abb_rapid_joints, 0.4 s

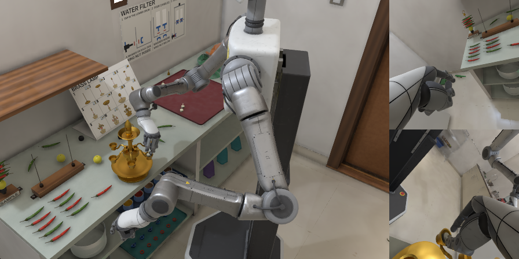R joints 32 17 -51 105 72 -79 -78, 437 82 159, 14 27 -95, -78 63 7, 4, tips 16 36 134, 17 66 135, 7 47 80, -11 43 71. L joints -31 39 19 126 39 -63 12, 344 563 203, 0 0 -100, -99 -17 0, 0, tips 27 -85 102, 31 -119 131, 6 -43 70, -11 -41 64. Torso joints 915. Base. Camera 26 1246 1189, 14 -79 -60, -98 -20 2
T_ROB_R: MoveAbsJ [31.9,17.5,-51.4,104.5,72.4,-79.3,-78.2], vmax, fine, tool0;
T_ROB_R: g_MoveTo 4.4;
T_ROB_R: Set_thumb [16.1,35.9,134.5];
T_ROB_R: Set_index [16.7,65.9,135.2];
T_ROB_R: Set_middle [7.2,47.0,80.2];
T_ROB_R: Set_ring [-10.6,43.5,71.0];
T_ROB_L: MoveAbsJ [-31.1,38.9,19.5,126.1,38.6,-62.9,12.0], vmax, fine, tool0;
T_ROB_L: g_MoveTo 0.0;
T_ROB_L: Set_thumb [27.2,-85.2,101.9];
T_ROB_L: Set_index [31.4,-118.5,131.4];
T_ROB_L: Set_middle [5.6,-43.3,70.1];
T_ROB_L: Set_ring [-10.6,-40.7,63.8];
Set_torso [915.1];
Set_base [0.0,0.0,0.0];

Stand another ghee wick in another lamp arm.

T_ROB_R: MoveAbsJ [30.6,20.8,-50.8,116.5,71.8,-82.2,-69.3], vmax, fine, tool0;
T_ROB_R: g_MoveTo 8.0;
T_ROB_R: Set_thumb [16.2,33.4,134.4];
T_ROB_R: Set_index [16.7,68.4,135.3];
T_ROB_R: Set_middle [7.1,47.0,80.3];
T_ROB_R: Set_ring [-10.6,43.8,70.4];
T_ROB_L: MoveAbsJ [-31.1,38.8,19.5,126.2,38.5,-62.9,12.0], vmax, fine, tool0;
T_ROB_L: Set_thumb [26.9,-84.7,102.7];
T_ROB_L: Set_index [31.2,-117.9,131.4];
T_ROB_L: Set_middle [6.3,-43.0,68.8];
T_ROB_L: Set_ring [-10.6,-40.6,64.5];
